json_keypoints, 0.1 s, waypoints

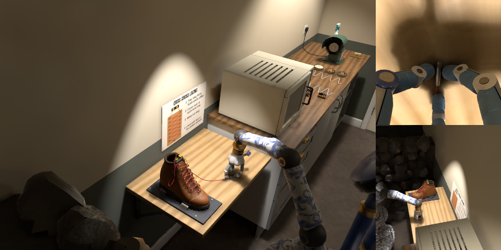R 526 -257 816, 2 5 -100, -55 84 3, 29, tips 0 -14 146, 9 9 147, -35 21 147. Base. Camera 128 1117 2038, 38 -75 -54, -88 -48 5
{"arm": {"points": [523.5, -263.6, 936.0, 539.8, -277.9, 815.5, 512.9, -236.6, 817.0], "thumb": [0.0, -14.1, 145.7], "index": [9.5, 9.0, 147.4], "middle": [-35.3, 20.6, 147.0]}, "base": [0.0, 0.0, 0.000]}

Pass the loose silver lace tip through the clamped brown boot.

{"arm": {"points": [523.0, -262.1, 936.0, 541.7, -280.3, 815.6, 511.2, -233.9, 816.6], "thumb": [0.0, -19.0, 145.7], "index": [13.4, 12.0, 147.4], "middle": [-35.5, 20.8, 147.0]}, "base": [0.0, 0.3, 0.000]}
